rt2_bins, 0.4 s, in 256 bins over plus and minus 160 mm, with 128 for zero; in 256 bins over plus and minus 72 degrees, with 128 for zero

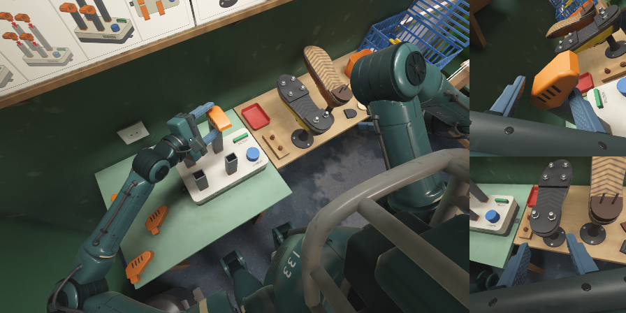R 329 -374 258, 68 34 -65, 44 -90 -1, 52. L 503 35 294, 42 -88 -24, -55 -4 -83, 63. Base. Camera 169 149 797, 37 -21 -90, -45 -89 2

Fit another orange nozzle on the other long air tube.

0 128 128 128 128 128 128 135 113 162 155 134 102 130 90 128 128 128
